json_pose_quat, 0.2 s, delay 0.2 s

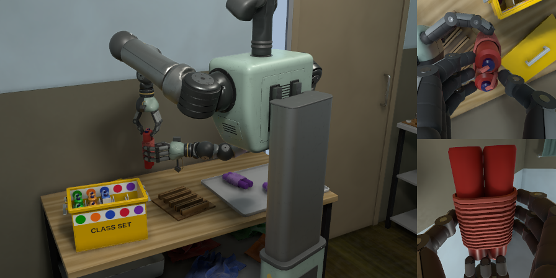R 586 76 288, 73 69 -1, -69 73 0, 68, tips 0 -44 145, 23 43 147, 0 42 147, -23 41 147. L 596 73 365, -2 3 -100, 77 64 1, 30, tips 0 25 145, 23 -22 146, 0 -23 146, -23 -19 147. Base. Camera -862 1020 963, 71 -62 -35, -66 -75 -1
{"right": {"position": [0.586, 0.076, 0.288], "rotation": [0.653, -0.262, 0.660, 0.262], "gripper": 0.068, "thumb": [0.000, -0.044, 0.145], "index": [0.023, 0.043, 0.147], "middle": [0.000, 0.042, 0.147], "ring": [-0.023, 0.041, 0.147]}, "left": {"position": [0.596, 0.073, 0.365], "rotation": [0.014, -0.427, -0.904, -0.011], "gripper": 0.030, "thumb": [0.000, 0.025, 0.145], "index": [0.023, -0.022, 0.146], "middle": [0.000, -0.023, 0.146], "ring": [-0.023, -0.019, 0.147]}, "base": [0.000, 0.000, 0.000]}

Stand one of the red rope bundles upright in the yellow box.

{"right": {"position": [0.586, 0.076, 0.289], "gripper": 0.072, "thumb": [0.000, -0.046, 0.145], "index": [0.023, 0.045, 0.147], "middle": [0.000, 0.044, 0.147], "ring": [-0.023, 0.043, 0.147]}, "left": {"gripper": 0.012, "thumb": [0.000, 0.000, 0.135], "index": [0.023, -0.007, 0.142], "middle": [0.000, -0.010, 0.143], "ring": [-0.023, -0.006, 0.142]}}
